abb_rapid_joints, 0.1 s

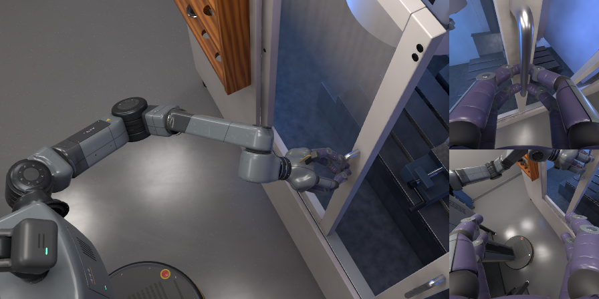R joints -43 68 71 120 -45 92 -125, 387 -290 1496, 18 77 -61, 89 -39 -24, 151, tips 22 -87 176, 22 87 176, -22 87 176, -22 -87 176. L joints 62 26 -52 93 -149 64 -55, 808 -52 1344, 82 -27 -50, -32 -95 0, 0, tips 22 9 177, 22 -9 177, -22 -14 176, -22 14 176. Torso joints 874. Camera 380 -384 2626, 13 38 -91, 89 -44 -6
T_ROB_R: MoveAbsJ [-42.9,68.0,71.2,120.3,-44.9,91.6,-124.6], vmax, fine, tool0;
T_ROB_R: g_MoveTo 151.3;
T_ROB_R: Set_thumb [22.1,-87.4,176.0];
T_ROB_R: Set_index [22.1,87.2,176.1];
T_ROB_R: Set_middle [-22.1,87.2,176.1];
T_ROB_R: Set_ring [-22.1,-87.2,176.1];
T_ROB_L: MoveAbsJ [62.3,25.6,-51.6,93.1,-149.3,63.8,-54.7], vmax, fine, tool0;
T_ROB_L: g_MoveTo 0.0;
T_ROB_L: Set_thumb [22.1,9.1,176.7];
T_ROB_L: Set_index [22.1,-8.5,176.7];
T_ROB_L: Set_middle [-22.1,-14.2,176.2];
T_ROB_L: Set_ring [-22.1,13.8,176.2];
Set_torso [874.1];

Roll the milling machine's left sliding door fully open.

T_ROB_L: MoveAbsJ [62.2,25.7,-51.6,93.0,-149.3,63.8,-54.7], vmax, fine, tool0;
T_ROB_L: Set_thumb [22.1,-6.0,169.7];
T_ROB_L: Set_index [22.1,10.5,166.7];
T_ROB_L: Set_middle [-22.1,5.8,167.2];
T_ROB_L: Set_ring [-22.1,-5.2,167.2];
